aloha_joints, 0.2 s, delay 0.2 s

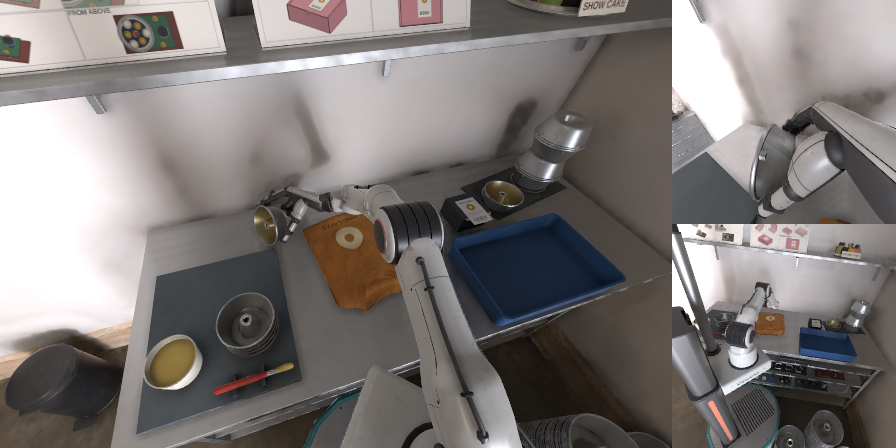R joints -38 67 65 -72 -72 133, 470 657 924, -68 48 -55, 47 87 17, 136, tips 21 -12 176, 34 145 178, 9 145 178, -14 57 94, -30 56 84. Torso joints 583. Base. Head 26 50. Camera 11 193 1645, 58 28 -77, 44 -90 0
[-0.660, 1.171, 1.126, -1.250, -1.251, 2.315, 0.99, 0.021, -0.012, 0.176, 0.034, 0.145, 0.178, 0.009, 0.145, 0.178, -0.014, 0.057, 0.094, -0.030, 0.056, 0.084, 0.583, 0.000, 0.000, 0.000, 0.455, 0.873]

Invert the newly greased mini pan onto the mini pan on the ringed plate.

[-0.666, 1.179, 1.115, -1.250, -1.246, 2.318, 0.99, 0.021, -0.012, 0.177, 0.034, 0.144, 0.178, 0.009, 0.145, 0.178, -0.014, 0.057, 0.094, -0.030, 0.056, 0.084, 0.583, 0.000, 0.000, 0.000, 0.455, 0.873]
